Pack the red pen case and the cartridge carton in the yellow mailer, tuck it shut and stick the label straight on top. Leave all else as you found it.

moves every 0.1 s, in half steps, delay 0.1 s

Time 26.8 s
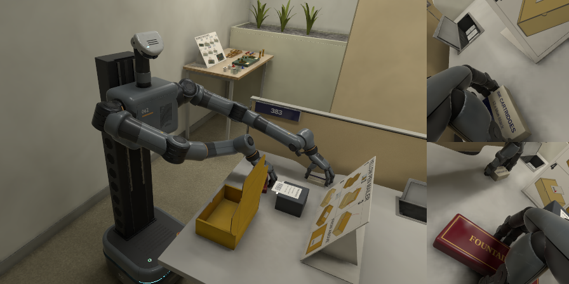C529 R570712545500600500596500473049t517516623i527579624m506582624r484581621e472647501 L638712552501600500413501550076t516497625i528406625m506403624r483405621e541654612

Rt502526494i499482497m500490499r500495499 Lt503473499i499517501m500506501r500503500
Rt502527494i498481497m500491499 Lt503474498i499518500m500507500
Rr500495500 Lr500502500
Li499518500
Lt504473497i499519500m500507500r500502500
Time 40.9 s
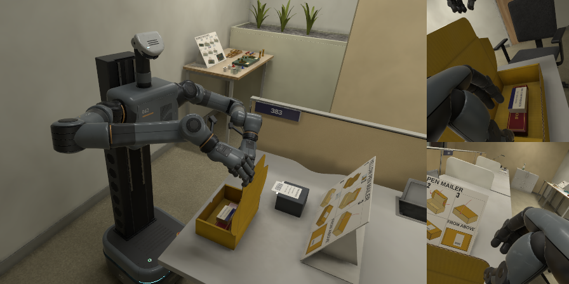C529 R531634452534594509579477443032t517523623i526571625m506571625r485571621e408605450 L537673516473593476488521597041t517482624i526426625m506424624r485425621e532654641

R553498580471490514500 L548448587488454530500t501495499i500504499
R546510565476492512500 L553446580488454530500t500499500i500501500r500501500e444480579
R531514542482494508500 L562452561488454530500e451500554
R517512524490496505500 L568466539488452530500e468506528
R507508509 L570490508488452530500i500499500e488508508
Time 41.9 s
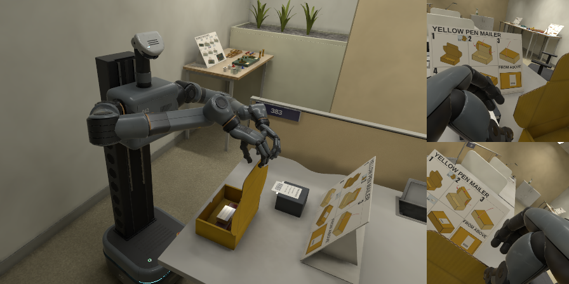C529 R543635470523597488585474455032t517523623i526571625m506571625r485571621e426603453 L566666525470564429411508545037t517480624i526427625m506427624r485427621e521664649

L508540456492472514500
L502526473495484509500
L501514487497492503500
hold
hold
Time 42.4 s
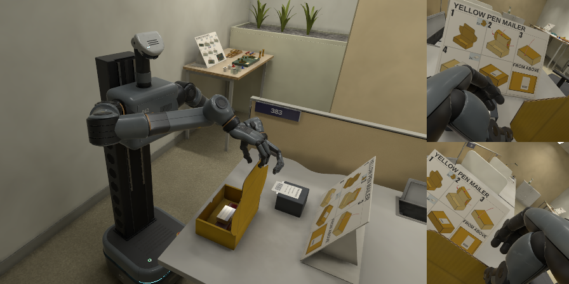C529 R543635470523597488585474455032t517523623i526571625m506571625r485571621e426603453 L568674517477557421404501528037t517480624i526427625m506427624r485427621e518675641

hold
R500504500 L498502495
R500510500 L497504490
R502520501 L496504483
R502526501 L492504476
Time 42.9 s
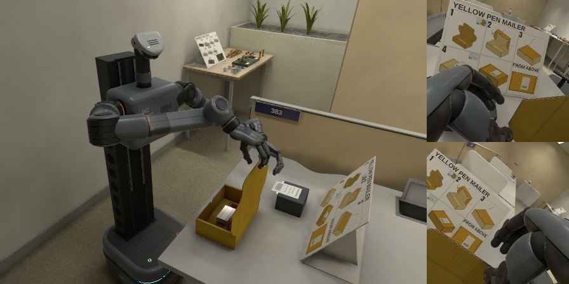C529 R543638470523597488585474455032t517523623i526571625m506571625r485571621e426604453 L568675515478557421404501528037t517480624i526427625m506427624r485427621e518676639

R501530503500502500500 L488504470
R500528500t500502500i500495499m500496499r500497500 L484502468498502499500t500497500i500503500m500503500r500503500
R500524500t500504500i499493499m500494499r500495500 L484498470t500491500i499508500m500508500r500505500
R499522502m500495500r500495500 L485500473t500497500i500501500m500501500r500505500
R499516502t500503500i500496500m500496500r500495500 L490500481t501487497i499506499m500503499r501506500
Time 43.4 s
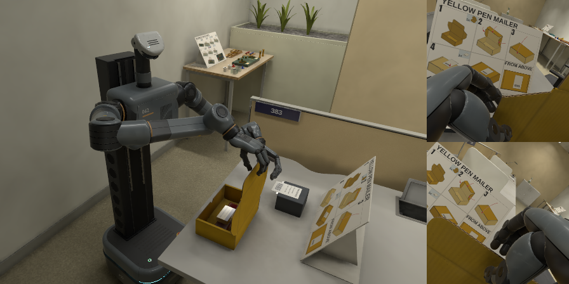C529 R543645470523597488585474454023t517526623i525565624m506566624r486567621e426607452 L564675507477557421404501529026t517474624i525432625m506432625r485431621e519679632

R500508500t500503500m500496500r500496500 L494500489t500497500i500504500m500504500
Rt500503500i500498500 Lt500498500m500504500r500504500
Rt500503500 Lt500500501i500503500m500504500
R500500500t500503500i500498500r500495500 L500500500t500496499i500503499m500501500r500504500
Rt501512497i499493498m500496499r501494500 Lt501486496i499508498m500504499r500504500
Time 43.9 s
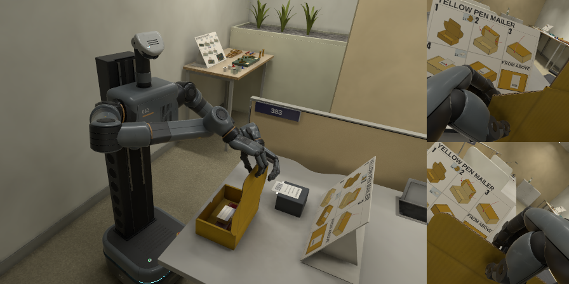C529 R543646470523597488585474454016t517530623i525562624m506562624r486562621e426608452 L563675505477557421404501529016t517469623i525437624m506436624r486437621e519680630

Rt500503500i500496500m500496500r500496500 Lt500498500i500503500m500504500r500505500
Rt500502501i500497501m500496501r501494500 Lt500505501i500501501r501506500
Ri500499501m500496501r500494500 Li500501501m500504501r501506500
Rt500502501i500496500m500495500 Li500503500m500504500r501506500
Rt500505500i500495500m500494500 Li500504500m500505500r500501499
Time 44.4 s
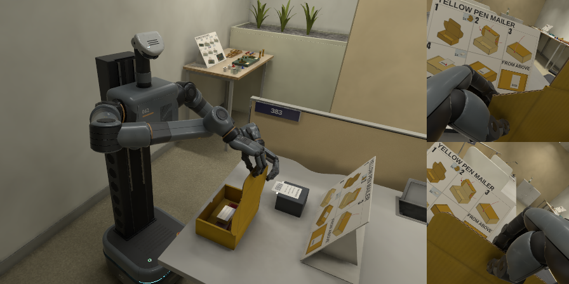C529 R543646470523597488585474454005t517535624i524556625m506556625r487553622e427608452 L563675505477557421404501529011t517469623i524442624m506442625r487445622e519680630

Rt500500499i500495500 Li500504500m500505500
Rt501509497i500496498m500498499r500497499 Li500504500m500505500
Rt502521492i499491496m500496497r500496498 Li500505500m500504500
Rt504532486i499487493m500493495r500495498 Lt501488497i500506497m500503498r500501500
Rt504531486i499486493r500494497 Lt502476492i499511494m500505496r500502499
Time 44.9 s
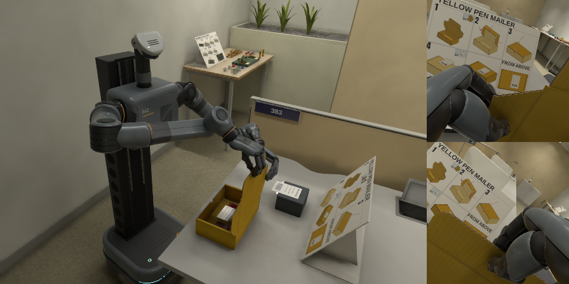C529 R543646470523597488585474454000t517538623i524552624m506553624r487553621e427608452 L563675505477557421404501529002t517467623i524449624m506448624r487445621e519680630

Ri499485493m500491496 Lt503470487i499514492m500507495r500504499
Lt503475489m500508496
Rm500491495 Li499515493m500509496
Ri499484492 Lt504476489r500504498
Lr500505498
Lr500504498
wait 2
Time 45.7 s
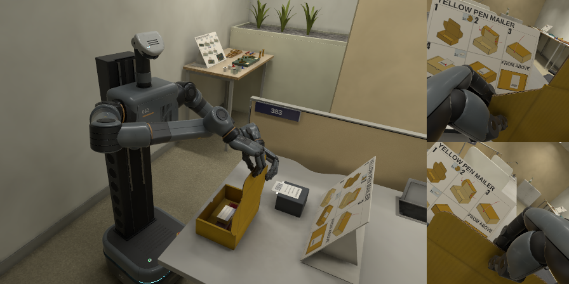C529 R543646470523597488585474454000t517539623i524553624m506553624r487553621e426608452 L563675505477557421404502529000t517463622i524450623m506448624r487446620e519680630

R497500501498500495500
R492500503495500492500
R487502506492502486500
R483504506489502479500
R479508509487500473500e470522488
R477510510484500468500e468528488
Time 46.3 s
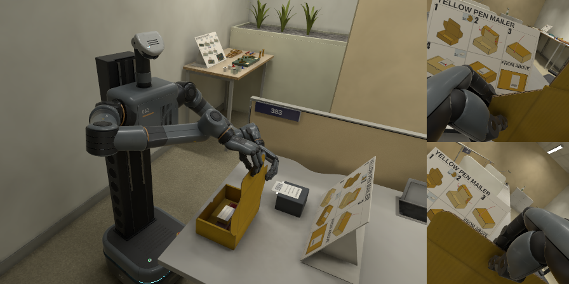C529 R541646471535592481581460457000t517539623i524553624m506553624r487553621e421611450 L563675505477557421404502529000t517463622i524450623m506448624r487446620e518680630

R477516510484502468500
R477520510484502468500
R479524509484500468500
R480528507484500468500 L502498501502498501500t505474489i499512494
R483532506484502468500e494548498
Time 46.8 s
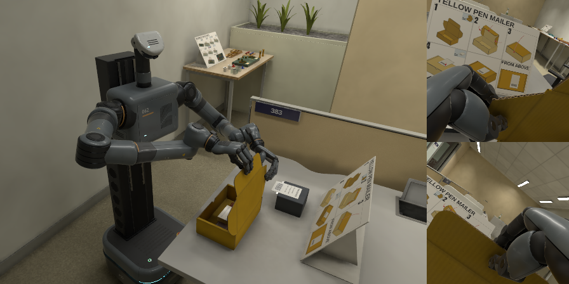C529 R536648474560573468565432466000t517540623i524554624m506554624r487554621e415622448 L563675505477557421404502529000t516464622i524451623m506448624r487445621e518680630

R485538505484502468500e498548499 Le503498499
R489542502486502471500t504526487i498481491m500489494r501492496e501552503
R490546498486502471500t504527486i499482492m500490495r500494497e505552504
R493548497486502469500e509552505
R495546496486502469500e512550507
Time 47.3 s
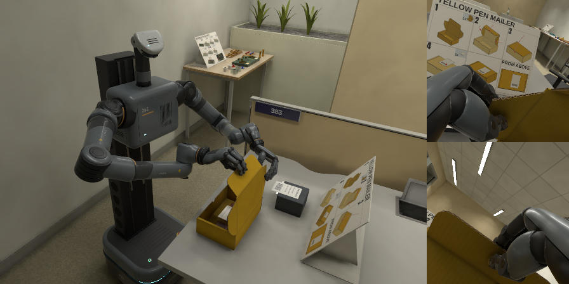C529 R532653477578546458540411479000t517541622i524554624m506554624r487554621e416634449 L563675505478557421404502528000t517463622i524450623m506448624r487445621e518680630

R498544495486500469500e518542509 L503498499500500500500
R500544496486500471500
R502542494485502473500t505529486i499484493r500496498
R505540493486502475500
R505534493492502482500
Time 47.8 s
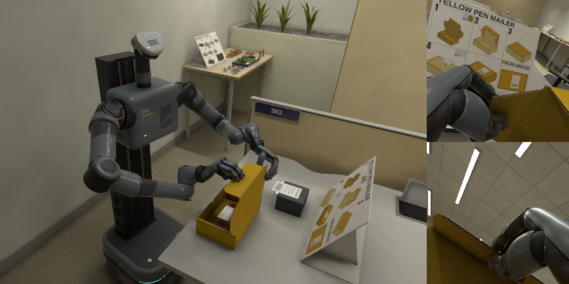C529 R532660477587514453513401494000t517540623i524554624m506554624r487554621e422645452 L563675505478557421404502528000t517463622i524450623m506448624r487446621e519680630

R502524494495500490500t503523490i499488495m500493497r500497499
Rt501508497i500496498m500497499r500499500
R501508496504502506500t500499500i500500499m500499500r500500499
R500500496505502508500t500499500i500501500m500501500r500501500
R499494497505500508500t500498500i500501500r500501500
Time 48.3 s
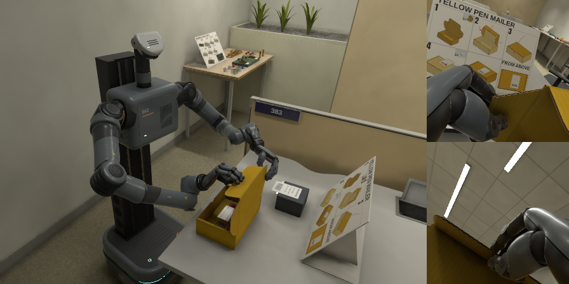C529 R532662477588507453506400497001t516538623i524556624m506556625r487556621e423647452 L563675505477557421404502528000t517463622i524450623m506448624r487446620e519680630

R496490499505500508500t500498500i500501500m500502499r500502500
R496490500505500508500t500495500i500504500m500505499r500505500
R496490500505500508500t500492500i501508499m500508499r499509499
R496490500503502508500i501508499m500508499
R497492501502502505500i501506499r499506499
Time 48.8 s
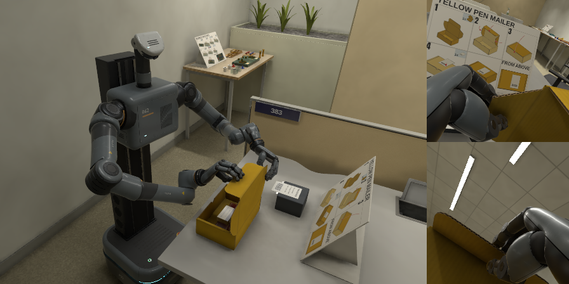C529 R530659477587516453514401493019t516531623i525566624m506566624r486566621e420644451 L563675505477557421404502529000t517463622i524450623m506448624r487446620e519680630

R497494501501500503500t500498500
Ri500501500
R499500502m500499500
Ri500498501m500498501r500499500
Ri500497501m500497501r500498500 Lt506475488r500505498
